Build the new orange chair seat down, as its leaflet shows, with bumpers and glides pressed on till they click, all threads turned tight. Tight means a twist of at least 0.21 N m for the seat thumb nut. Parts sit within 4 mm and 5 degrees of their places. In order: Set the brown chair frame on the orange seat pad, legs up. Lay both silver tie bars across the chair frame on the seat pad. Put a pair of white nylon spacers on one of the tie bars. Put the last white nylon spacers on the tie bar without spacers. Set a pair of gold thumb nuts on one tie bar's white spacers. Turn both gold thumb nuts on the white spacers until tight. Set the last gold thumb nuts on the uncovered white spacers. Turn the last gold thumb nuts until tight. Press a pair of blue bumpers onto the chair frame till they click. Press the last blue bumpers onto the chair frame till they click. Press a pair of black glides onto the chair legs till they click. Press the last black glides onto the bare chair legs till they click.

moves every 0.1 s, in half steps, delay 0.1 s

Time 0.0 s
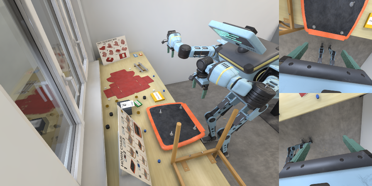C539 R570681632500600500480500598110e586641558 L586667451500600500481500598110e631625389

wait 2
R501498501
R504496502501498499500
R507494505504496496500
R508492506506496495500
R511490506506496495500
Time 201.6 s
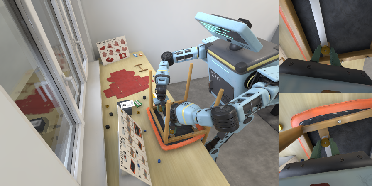C539 R527725468500600500597500523027e547647540 L539725415500600500598500480029e581633362

R499498501500440500500e496488498 L501500499500440500500e500496500
R500500500500418500500 L500500500500418500500
R500500500500402500500 L500498500500402500500
R500500500501394499500e498488494 L500500500499394499500e500500500
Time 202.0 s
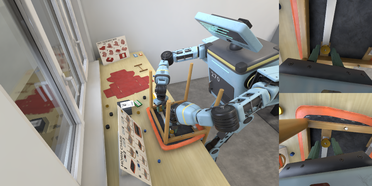C539 R527725468499600500579501561038e546645540 L539725414500600500598500522038e581632362

R499498499500392500500 L500500500499390499500
R499498499500392500500 L499500501499390501500
R501502501501390499500e497490497 L500502500499390501500e500500500
R500500500501390499500 L500500500500392500500
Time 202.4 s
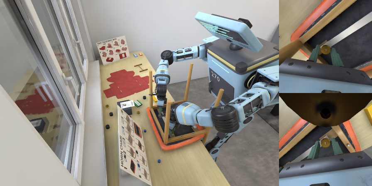C539 R527725468499600500511500599038e546644539 L539725414500600500551500586038e582633361

R500500500500390500500e496488496 L500498500500392500500e500498500
R500500500500390500500 L501500499499390499500
R500498500501390499500 L499498501500390500500
R500500500501392499500e499490496 L500500500500390500500e500500500
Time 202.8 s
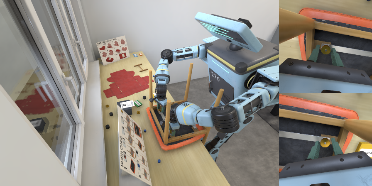C539 R527725468499600500433500575038e546641538 L539724414501600500472500596038e581633361

R500500500500394500500 L500500500499392501500
R499498499500398500500 L500500500499398501500
R501502501501416499500e499494496 L501502501500418500500e500502500
R500500500500440500500 L500500500500442500500
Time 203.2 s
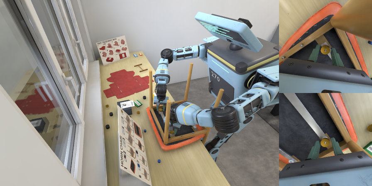C539 R527725468499600500400499505038e545640538 L539725415500600500411500546038e582634361

R500500500500470500500 L499498499500470500500
L500500500500490500500
hold
R499500499500500500500 L500500500
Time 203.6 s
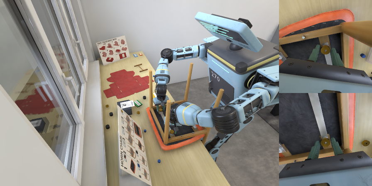C539 R527725468500600500403500477038e545639537 L539725414500600500402500520038e582634361

hold
hold
R500500500500516500483 L500500500500516500483
R500500500500534500500 L500500500500534500500
R501500501500560500500 L500500500500558500500
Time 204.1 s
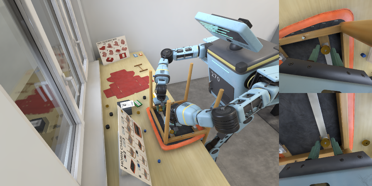C539 R527725468500600500402500481029e545639537 L539724415500600500403500525031e582634361

R499500501499582501500e500502503 L500500500501582499500e499496501
R499500501499598501500 L501500499501598499500
R499500501501606501493 L501500499500606500500
R499500501501608501500e501504501 L501500499500608500490e499496501
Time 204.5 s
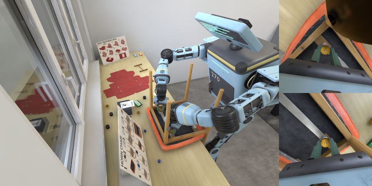C539 R527725468500600500407500538027e545640538 L539725415500600501432500573028e582633361

R499500501500610503504 L501500499500610500500
R499500501500610503500 L501500499500610500500e499496501
R499500501500610500500 L501500499501610499500
R499498501500610500500e503506503 L501500499501610499500e500496500
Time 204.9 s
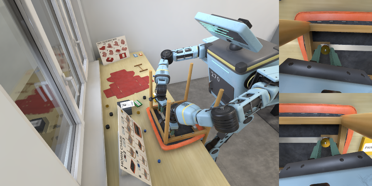C539 R527725468500600500464500593027e546642538 L539725415500600500507500600028e581633362

R499498501501610501500 L501500499503610500500
R499498501500610503500e503506503 L501500499503610500500
R499498501500610503500 L501500499501608499500
R499498501499608501500e501506504 L500500497500608500500e499496501
